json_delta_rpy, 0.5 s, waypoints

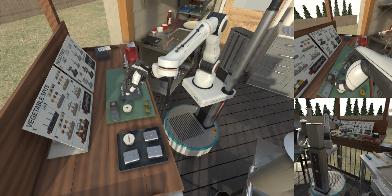R 720 110 1140, 60 -7 -80, -11 -99 0, 43, tips 22 22 176, 22 111 178, 9 62 105, -14 57 91, -30 55 82. Base. Camera 819 696 1649, -25 -66 -71, -94 35 0

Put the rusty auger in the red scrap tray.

{"arm": {"position": {"x": -15.2, "y": -21.2, "z": 41.6}, "rotation": {"roll": 0.7, "pitch": 6.3, "yaw": 6.5}, "thumb": {"thumb_x": 0.0, "thumb_y": 0.8, "thumb_z": 0.0}, "index": {"index_x": 0.1, "index_y": -0.3, "index_z": 0.0}, "middle": {"middle_x": 0.0, "middle_y": 0.0, "middle_z": 0.4}, "ring": {"ring_x": 0.0, "ring_y": 0.0, "ring_z": 2.0}, "little": {"little_x": 0.0, "little_y": 0.0, "little_z": 1.8}}, "base": {"forward": -0.1, "left": -0.1, "turn_left": 0.0}}
